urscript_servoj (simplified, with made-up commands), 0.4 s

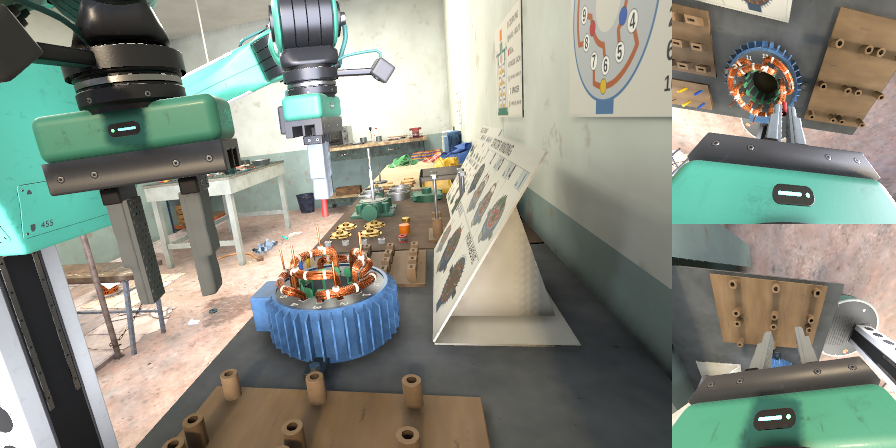R joints 104 60 -101 105 -83 89 -61, 569 -343 1033, 1 0 -100, -96 -26 -1, 32. L joints 105 5 -102 77 108 -85 68, 607 -67 1047, -3 2 -100, -1 -100 -2, 7. Torso joints 635. Base. Camera 749 -571 1122, -25 94 -23, 97 22 -13
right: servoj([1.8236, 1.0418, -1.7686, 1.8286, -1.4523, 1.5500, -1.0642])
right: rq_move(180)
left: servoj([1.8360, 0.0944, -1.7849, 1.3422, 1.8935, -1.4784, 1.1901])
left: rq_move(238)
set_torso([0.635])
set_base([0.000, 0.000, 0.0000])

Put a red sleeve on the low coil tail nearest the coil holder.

right: servoj([1.8236, 1.0420, -1.7685, 1.8294, -1.4520, 1.5498, -1.0637])
left: servoj([1.7725, 0.0502, -1.8076, 1.2944, 1.8495, -1.4308, 1.1876])
left: rq_move(255)
set_base([0.000, 0.000, -0.0001])
